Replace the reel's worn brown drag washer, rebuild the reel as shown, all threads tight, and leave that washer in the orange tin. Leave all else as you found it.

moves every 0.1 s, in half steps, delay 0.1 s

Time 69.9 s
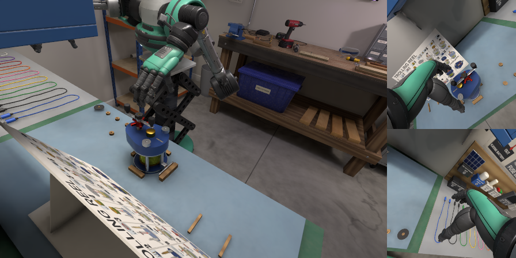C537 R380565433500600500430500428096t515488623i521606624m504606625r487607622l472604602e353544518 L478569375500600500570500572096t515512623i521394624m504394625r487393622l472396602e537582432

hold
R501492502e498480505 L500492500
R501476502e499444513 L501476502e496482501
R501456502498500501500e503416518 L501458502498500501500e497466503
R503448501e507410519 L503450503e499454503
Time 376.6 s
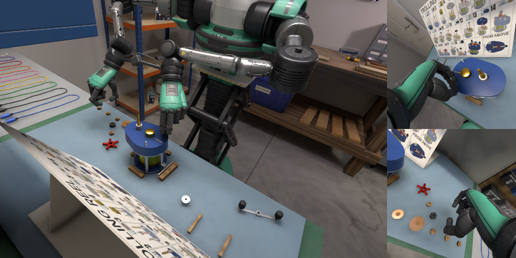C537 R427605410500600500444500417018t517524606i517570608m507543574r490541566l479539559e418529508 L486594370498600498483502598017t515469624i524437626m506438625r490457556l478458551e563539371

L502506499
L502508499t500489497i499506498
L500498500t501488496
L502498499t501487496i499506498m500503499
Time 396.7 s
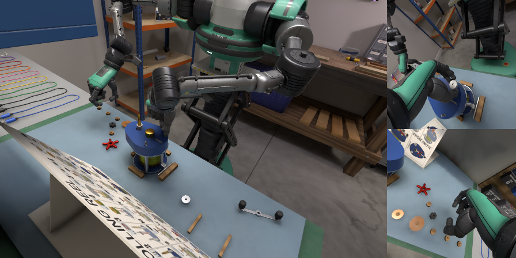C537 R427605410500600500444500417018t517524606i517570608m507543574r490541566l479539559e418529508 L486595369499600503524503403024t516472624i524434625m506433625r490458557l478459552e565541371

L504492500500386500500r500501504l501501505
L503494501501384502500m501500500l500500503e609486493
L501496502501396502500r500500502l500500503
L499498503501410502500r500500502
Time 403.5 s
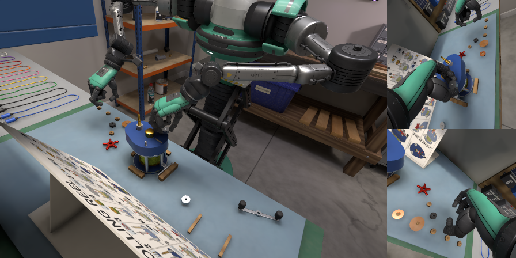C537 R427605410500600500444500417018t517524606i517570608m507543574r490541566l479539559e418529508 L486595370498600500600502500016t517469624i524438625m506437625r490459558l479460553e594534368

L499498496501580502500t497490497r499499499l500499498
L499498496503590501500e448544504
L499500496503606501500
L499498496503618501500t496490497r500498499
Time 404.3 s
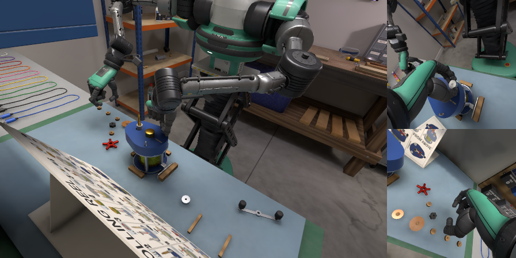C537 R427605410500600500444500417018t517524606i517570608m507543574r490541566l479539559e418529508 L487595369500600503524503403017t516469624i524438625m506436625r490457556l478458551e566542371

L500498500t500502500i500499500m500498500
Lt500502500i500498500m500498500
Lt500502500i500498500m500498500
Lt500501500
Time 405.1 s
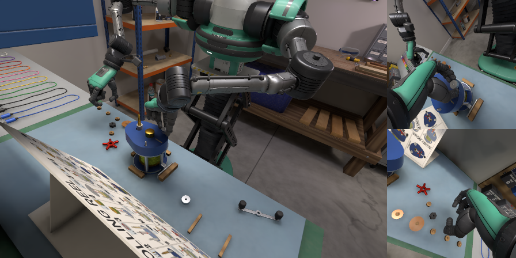C537 R427605410500600500444500417018t517524606i517570608m507543574r490541566l479539559e418529508 L486595369500600502554501416024t516472624i524433625m506433626r490460559l479461553e573541369

L501494504501390502500m501499500r500501503l500500502
L498496505501404504500r500500502l500500502
L497498503499416503500r500500502
L499498503498420501500l500500502
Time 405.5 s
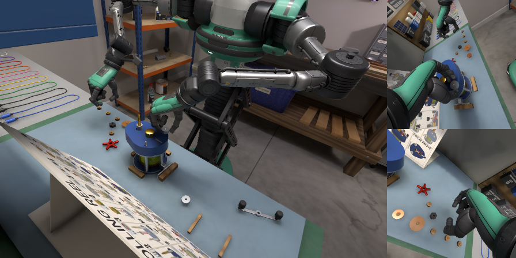C537 R427605410500600500444500417018t517524606i517570608m507543574r490541566l479539559e418529508 L486594369498600500595502468026t516474624i524433625m506432626r490460563l478461556e592538368

L501498502500418500500r500500502
L499500503501416502500l500500502
L499500503498410501500
L498498501498400501500
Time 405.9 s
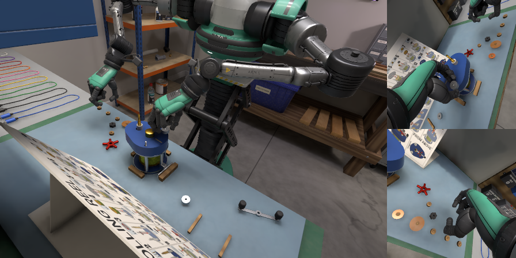C537 R427605410500600500444500417018t517524606i517570608m507543574r490541566l479539559e418529508 L486594370498600499593502536026t516474624i524433625m507432626r490460566l478461559e595537369

L497500499498390501500
L497502499497382499500
L498504501499380498500e387530513
L498506501499378498500
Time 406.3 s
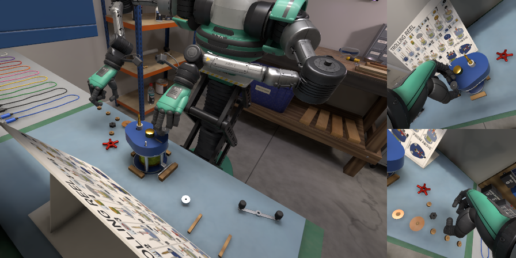C537 R427605410500600500444500417018t517524606i517570608m507543574r490541566l479539559e418529508 L486594369498600498538503593026t516474624i524433625m507432626r490460566l478461559e582543369

L501504502499400496500t499496501i500505500m500506500e402516524
L501502504499448496500
L503500501499484496500t500496500i500505500m500506500
Li499501500m499502499
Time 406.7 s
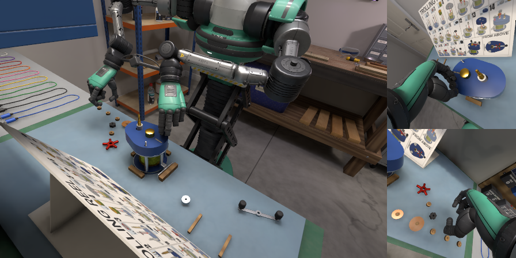C537 R427605410500600500444500417018t517524606i517570608m507543574r490541566l479539559e418529508 L485595369500600497482503598020t515472625i524437625m507436626r490460566l478461559e564547373

L501500502501524497500t500494498i499502499m499504498r500499499l501500499
L501500502502570499500t500490497i499503498m500504497r500500497l501500497
L502500499500606500500t500492498e597468474
L503500501500618500500t500491498i500504499m500506498r500500497l501500497
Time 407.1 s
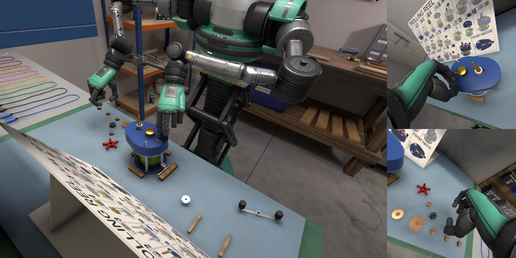C537 R427605410500600500444500417018t517524606i517570608m507543574r490541566l479539559e418529508 L486595370500600498505502600017t516470624i523439625m506437625r490460565l479461558e569546371

L503500501503620501500t499490498r500500497
L502500499503622501500t499489497i499505499r500500497l501499498e595470497
L502500499501614502500t499489497m500507498r500500497l500500498e568458497
L502500499501596504500r500500497l500500498
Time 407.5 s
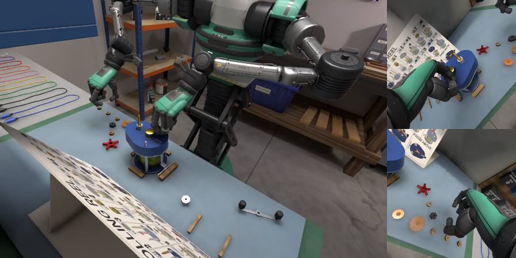C537 R427605410500600500444500417018t517524606i517570608m507543574r490541566l479539559e418529508 L486595370499600498586502551016t516469624i524439625m506437625r490460561l479460555e590539368

L501500497503584503500l500500498
L499500498503580501500t498489497r500499498l500499498
L499500498502578499500
L499500498503576501500
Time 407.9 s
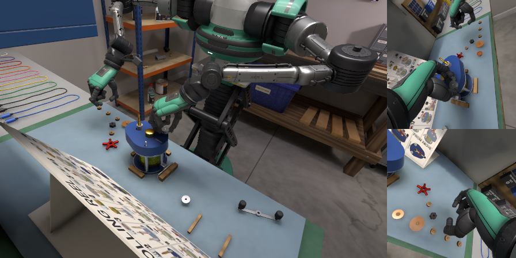C537 R427605410500600500444500417018t517524606i517570608m507543574r490541566l479539559e418529508 L486595370498600499600502491016t516469624i524439625m506438625r490460558l479460552e594534368

L499498498503582501500t497489496r499499499l500499499e460538503
L499498498502600499500
L499500498502614499500
L499498498503620501500t497489497r500499499l500499500
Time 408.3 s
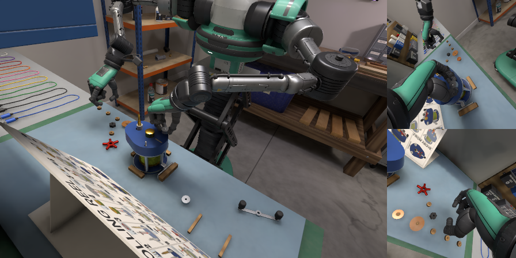C537 R427605410500600500444500417018t517524606i517570608m507543574r490541566l479539559e418529508 L486595370498600501572502431016t516469624i524439625m506438626r490459557l478459551e585540368

L499496498502608499500t498493498i500503499m500504498
L497496499502562499500t500498500i500501500m500501500r500500501l500501500
L498496501499506498500t500501500i500499500m500499500r500501501l500501500
L500494500499444498500t500501500i499499500
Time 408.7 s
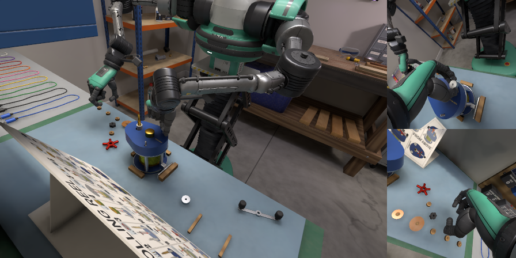C537 R427605410500600500444500417018t517524606i517570608m507543574r490541566l479539559e418529508 L486595369499600503521503402017t516469624i524438625m506437626r490458557l478458551e566542371

L503492501499400498500t500502500i499498500m500498500e604500485
L503494501500384500500t500502500i500498500m500497500e613490487
L501496502500386500500t500502500m500497500
L499496503501398502500t500501500
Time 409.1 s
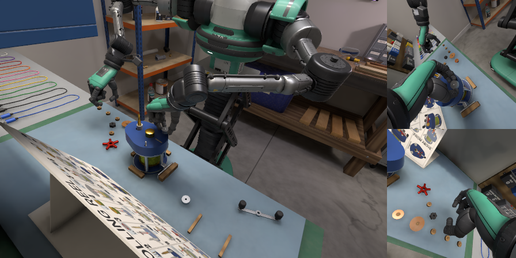C537 R427605410500600500444500417018t517524606i517570608m507543574r490541566l479539559e418529508 L486594369499600501572502431022t516472624i524435625m506435626r490459557l478459551e583541369

L497496503501410502500
L500500504501416502500i500499500m500499500r500500502l500500502
L501500502500418500500t500501500i500498500r500501504l501501503
L499498503498418501500
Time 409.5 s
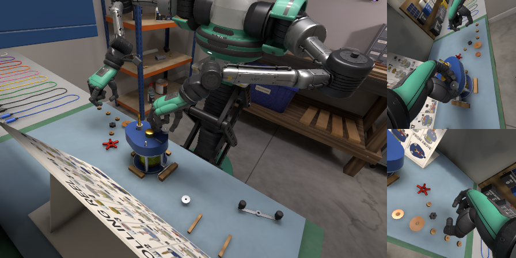C537 R427605410500600500444500417018t517524606i517570608m507543574r490541566l479539559e418529508 L486594370498600500600502500025t516473624i524434625m506433626r490459558l478459552e595537369

L498498501498412501500r500502503l501502503
L498500501497402499500r500500502l501502503
L497500499497392499500r500500502
L497502499497384499500r500500502l500500502
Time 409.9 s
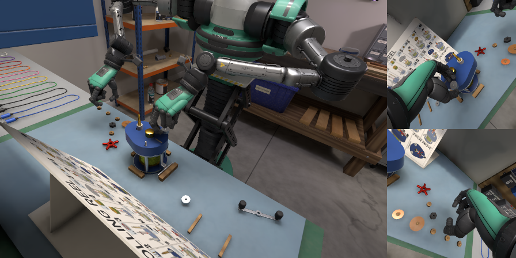C537 R427605410500600500444500417018t517524606i517570608m507543574r490541566l479539559e418529508 L486594370498600499578502563026t515474624i524433625m506432626r490461562l479462556e592540369

L497502499497380499500r500500502
L498504501499378498500r500500502l500500501e383530520
L498504501499390496500t500497500i500503500m500504499r500499502l500499502
L501502502499432496500t500496500i500505500m500506499
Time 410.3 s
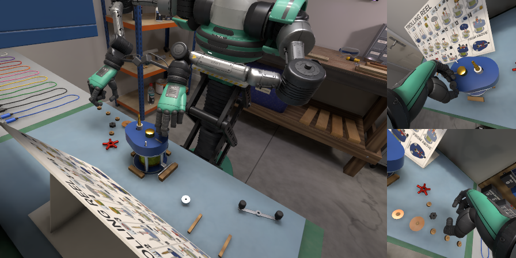C537 R427605410500600500444500417018t517524606i517570608m507543574r490541566l479539559e418529508 L485595369498600498502502600026t515474624i524433625m506432626r490461565l479462558e572547371

Lt499496500i500505500
Lt499496500i500504500m501500500
L503500501499512498500t500498499i499501499m500502499
L500500500499554498500t500493498i499502499m500504498r500500498l501500498
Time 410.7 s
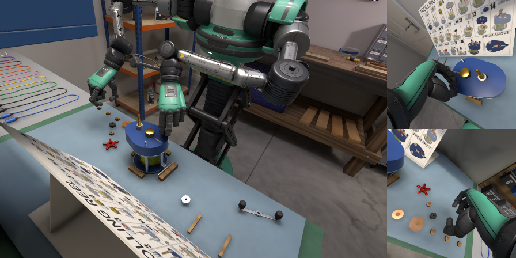C537 R427605410500600500444500417018t517524606i517570608m507543574r490541566l479539559e418529508 L486595370500600497483502599018t515470625i524438625m507435625r490460566l478461560e564549374

L502502499501596497500t500491497i499504499m499506498r500500497e587472474
L504500500502616499500t500493498i500503499m500504499r500500497l501500497
L504500500501620502500t499492498m500504499r500500497e614468485
L504500500501620502500t499491498i499503499r500500497l501500498
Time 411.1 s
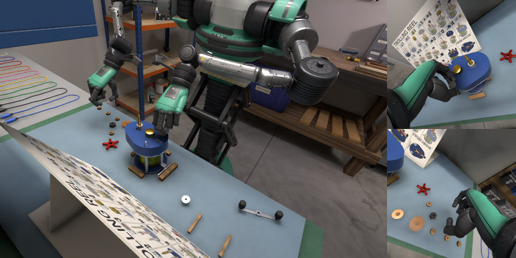C537 R427605410500600500444500417018t517524606i517570608m507543574r490541566l479539559e418529508 L485595370500600498550502587016t517469624i524439625m506437625r490460563l479461557e578545370

L504500499503616501500t498490497m500505498r500500497l500500498e578464497
L503500497503602501500t498490497i499505499m500506498r500500497l500500498
L503500497501588502500l500500498e525472499
L501500497501582502500t497490497r500499497l500499498
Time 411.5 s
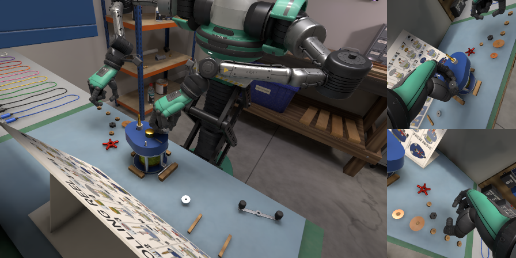C537 R427605410500600500444500417018t517524606i517570608m507543574r490541566l479539559e418529508 L486595370499600499597502525015t518468624i523439625m506438625r490460560l479461554e594538369

L500500496503580501500
L500500496503582501500
L500498496503584501500t496490497r499499499l500499499
L498498494503598501500
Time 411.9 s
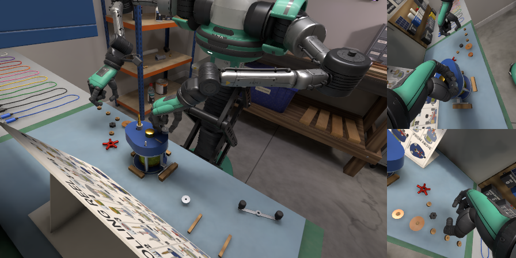C537 R427605410500600500444500417018t517524606i517570608m507543574r490541566l479539559e418529508 L486595370498600500594502466015t518468624i523439625m507437625r490459557l479460552e592537368

L498498494503614501500
L499498496503620501500r500499499l500499499
L497498497501614502500t497492498i500504499m500504499
L497496499500572500500t499497500i500501500m500502500
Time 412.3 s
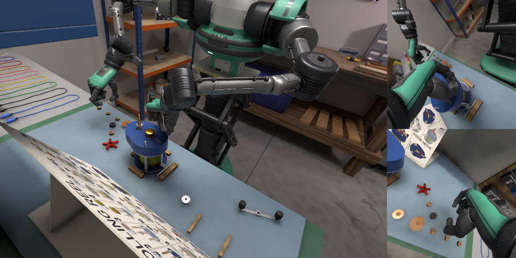C537 R427605410500600500444500417018t517524606i517570608m507543574r490541566l479539559e418529508 L487595369499600502550502413015t517468624i523439625m507437625r490458557l478458551e575542369

L498498501502528499500t500501500i500499500m500499500r500501501l500501501
Lt500501500
Lt499502499i500498499m500498499
Lt499502500i500498500m500498500
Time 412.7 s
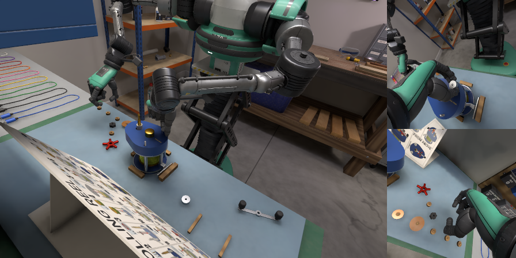C537 R427605410500600500444500417018t517524606i517570608m507543574r490541566l479539559e418529508 L486595369499600503520503402018t518470624i524438625m507435625r490459557l478459552e565541371

L498498501t499503500i500497500m500497500
L500498500500492500500t499502500i500497500m500498500r500500501l501500501
L500496500499454498500i500497500r500501504l501501504e549498489
L500496500497414499500t499501500
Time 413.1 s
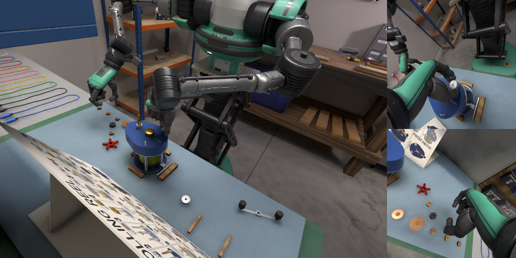C537 R427605410500600500444500417018t517524606i517570608m507543574r490541566l479539559e418529508 L486595369499600503526503403024t517473624i524434625m507433625r490459558l478459553e565541371

L502498499500394500500t499501500r500500506l500500503
L503500501501392502500l500500503e601488494
L501500502501400502500t499501500l500500502
L499502503498408501500r500500502
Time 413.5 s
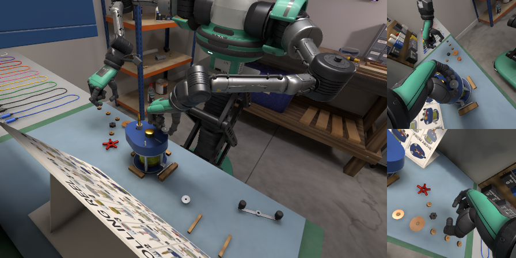C537 R427605410500600500444500417018t517524606i517570608m507543574r490541566l479539559e418529508 L486595369499600501585502447026t516473624i524433625m507432625r490460564l478460557e585541368

L499504503501430502500t499496500i500504500m500504500l501501502
L499500503501464502500
L500500500i500504500m500505500
Lt500501500i500501500m500501500
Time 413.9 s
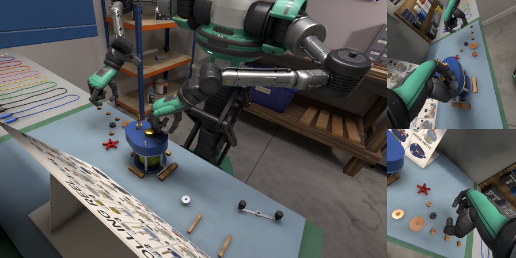C537 R427605410500600500444500417018t517524606i517570608m507543574r490541566l479539559e418529508 L486595369498600501599502485020t515471624i524436625m507436625r490460566l479461559e593537369

L500500500498516501500t501496499m499501499
L500500500498548501500t501491498i499503499m499503499r500500497l500500498
L500500500500572500500t501488497i499505498m500505498
L499498498503582501500t500490497m500505498r500500497l501500497
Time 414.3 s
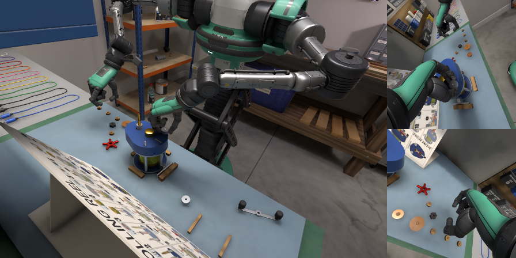C537 R427605410500600500444500417018t517524606i517570608m507543574r490541566l479539559e418529508 L486595369498600500593502463017t516469624i524437625m506437625r490460564l479461558e592538369

L500498500503584501500t498490497i499506499m500506498r500500497
L500498500500582500500t498492498i499505499m500505498r500500497l501499498e425502502
L500498500500582500500t497491498i499506499r500500497l500500498
L500498500500584500500t497492498i500505499r500500497l500500498
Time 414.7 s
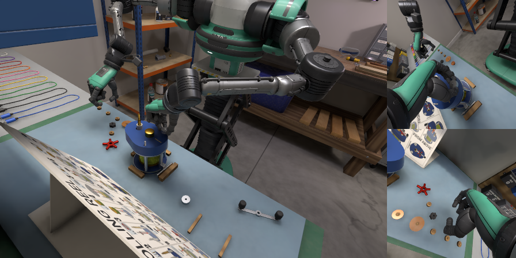C537 R427605410500600500444500417018t517524606i517570608m507543574r490541566l479539559e418529508 L486595369499600502555503417016t517468624i523437625m506437625r490460561l479460555e579541369

L500498500500568500500t496494498i500504499m500504499l500500498
L500498500500536500500t496493498r500499497l500499498
Lt495491497l500499498
Lt495489497i499504499m500505498
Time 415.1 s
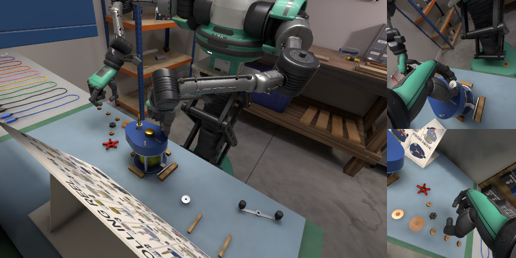C537 R427605410500600500444500417018t517524606i517570608m507543574r490541566l479539559e418529508 L486595369499600503519504402016t518469624i524438625m506438625r490459558l479460553e565541371

Lr499499499l500499499
Lt497495498i500502499m500503499r500499500
Lt500500499i500501500m500501500r500500501l500500501
Lt500501500i500499500m500499500l500501501
Lt500502500i500498500m500498500r500501500
Lt499502500i500498500m500497500
Lt499502500i500497500m500497500
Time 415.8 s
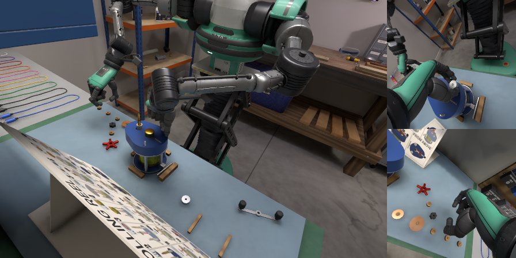C537 R427605410500600500444500417018t517524606i517570608m507543574r490541566l479539559e418529508 L486595369499600503519503402020t518471624i524436625m506436625r490459557l478460552e564541371

hold
Lt499501500i500498500m500498500r500500502l501501503
Lt498501500i500498500r500499505l501501504
Lt498501500r500500505l500500503
Ll500500502
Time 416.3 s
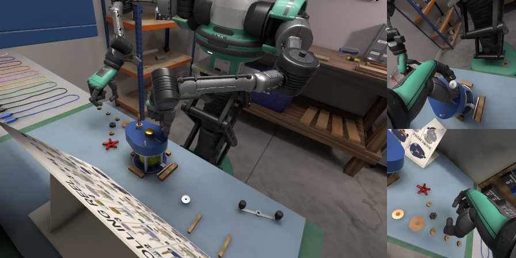C537 R427605410500600500444500417018t517524606i517570608m507543574r490541566l479539559e418529508 L486595369499600503519503402025t516473624i524433625m506433625r490459561l479461556e564541371

Lr500500502l500500502
Lr500500502
L500494500t500501500l500500502
L500482500r500500502
L500474500
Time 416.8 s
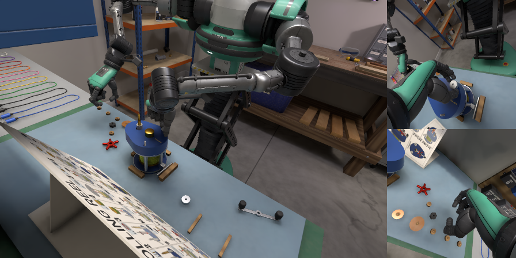C537 R427605410500600500444500417018t517524606i517570608m507543574r490541566l479539559e418529508 L486594369499600503519503402026t515474624i524432625m506433625r490459564l478461558e564541371

L500474500r500500502l501500501
L502480499e503484497
hold
L500498500
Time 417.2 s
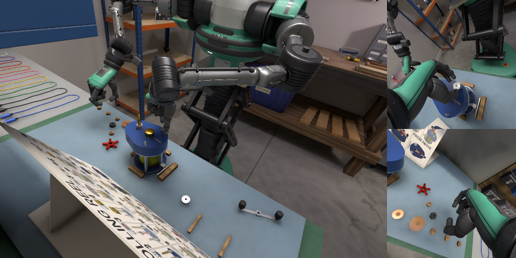C537 R427605410500600500444500417018t517524606i517570608m507543574r490541566l479539559e418529508 L486590369499600503519503402027t515474624i524432625m506433625r490459566l479461560e565538370

hold
hold
L500500500500482500500
L501502502500460500500
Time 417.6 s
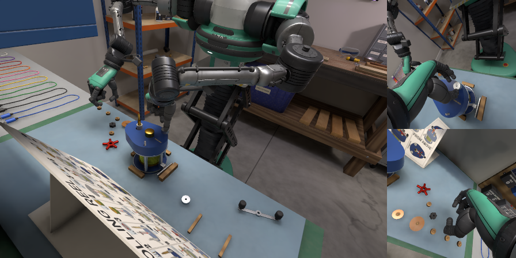C537 R427605410500600500444500417018t517524606i517570608m507543574r490541566l479539559e418529508 L486590369499600503521503402027t515474624i524432625m506433625r490459566l479461560e565538370

L503506501500438500500
L501506502500424500500
L500508500500416500500e583496493
L501506502498416501500
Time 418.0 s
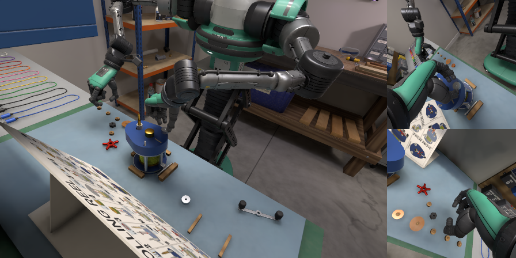C537 R427605410500600500444500417018t517524606i517570608m507543574r490541566l479539559e418529508 L486591369499600502564502423027t515474624i524432625m506433625r490459566l479461560e577540369

L501506502499426503500
L499504503501440502500
L501512502501462502500
L500516500500480500500t500499500i500503500m500503500
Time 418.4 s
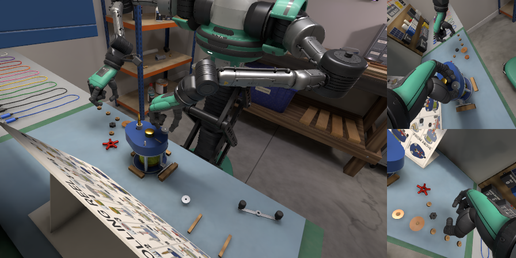C537 R427605410500600500444500417018t517524606i517570608m507543574r490541566l479539559e418529508 L486592369498600501593503463027t515474624i524432625m506433625r490459566l479461560e590538368

L500516500t500496500i500505500m500505500
L500510500i500505500
Li500504500m501504500
L500500500500504500500t500501500i500501500m501500500
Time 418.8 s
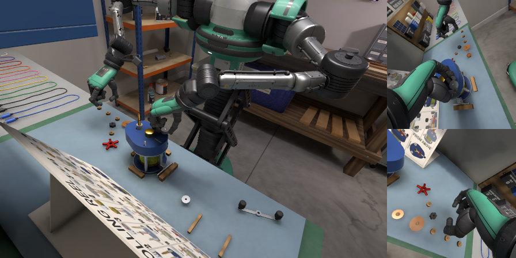C537 R427605410500600500444500417018t517524606i517570608m507543574r490541566l479539559e418529508 L486596369498600501595502468019t516471624i524437625m506437625r490459566l479461560e591538368

L500500500500528500500t500496499i499502499m500502499r500500499l500500499
L500500500500556500500t500491498i499504499m499505498r500500497l500500497e465508499
L502500499501570502500t500490498i499505499
L500498500501572502500t499493499i500504499m500504499r500500497l501500497
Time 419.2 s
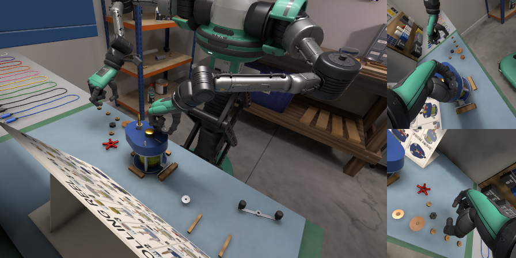C537 R427605410500600500444500417018t517524606i517570608m507543574r490541566l479539559e418529508 L486596369498600501583502444017t517470624i523438625m506438625r491459564l479461558e588539368

L500498500500570500500t498495499m500502499r499500497
L500498500500570500500t496495498l500500498
L502498499500570500500t497494498i499505498r500500497l500500498e424492509
L502498499500566500500
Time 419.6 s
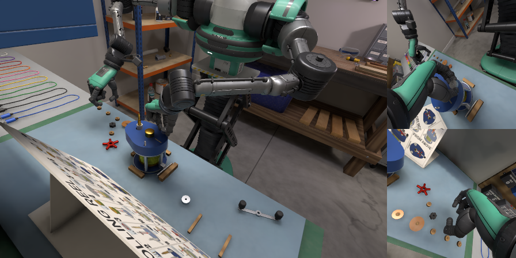C537 R427605410500600500444500417018t517524606i517570608m507543574r490541566l479539559e418529508 L486596369498600503549503413016t517469624i524438625m505439625r490460561l479461555e574542369

L502498499499542498500t498493498i499505498m501502499r500499497l500499498
L503498501499516498500t497492498i499506498m501503499l500499498
Lt497491497r500499498l500499498
Lr500499498
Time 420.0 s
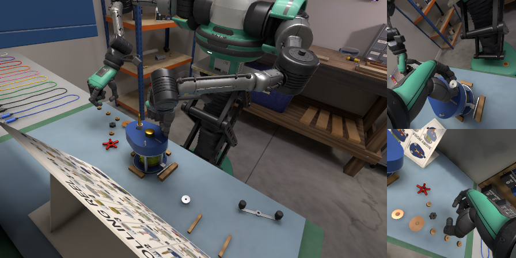C537 R427605410500600500444500417018t517524606i517570608m507543574r490541566l479539559e418529508 L486596369500600503520503402016t517469624i524438625m506438625r490459558l479460552e564540371

Lt498493498i499504499m500503499
Lt500498500i500501500m500502500r500500501
Lt501501500i500499500m500500499l500500501
Lt501501500i500498500m500499500
Lt500502500i500498500m500498500
Lt500502500i500497500m500498500
Li500498500
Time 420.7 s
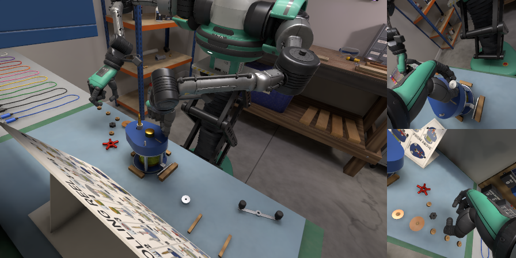C537 R427605410500600500444500417018t517524606i517570608m507543574r490541566l479539559e418529508 L486595369500600503520503402022t517472624i524435625m506435625r490459558l478459552e564540371

hold
Lt499501500i500499500m500498500r500501503l501501502
Li500499500r500502503l501502503
Li500499500r500502503l501502503
Lt499501500i500499500r500501503l500501503
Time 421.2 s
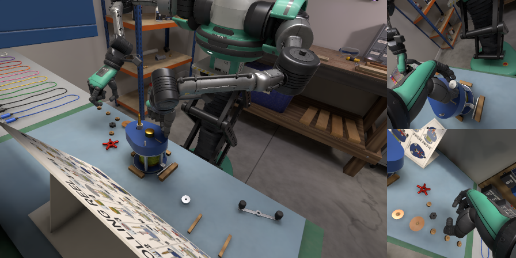C537 R427605410500600500444500417018t517524606i517570608m507543574r490541566l479539559e418529508 L486595369500600503520503402025t516473624i524434625m506433625r490460561l479461555e564540371

hold
L500498500500494500500r500500502l500500502
L500496500500462500500r500500502
L500494500498428501500l500500502
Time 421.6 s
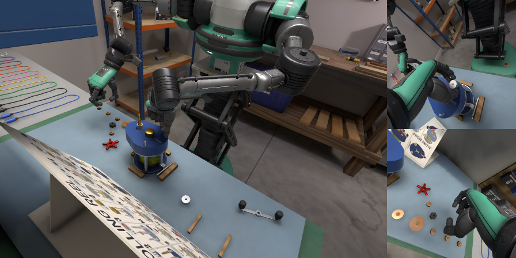C537 R427605410500600500444500417018t517524606i517570608m507543574r490541566l479539559e418529508 L486595369500600503525503403026t515474624i524433625m506433625r491461564l479462558e565540371

L503496501498410501500r500499501e597496485
L501500502501404502500r500499501l500499501
L501504502501404502500
L499504503501412502500t500499500i500501500m500503500
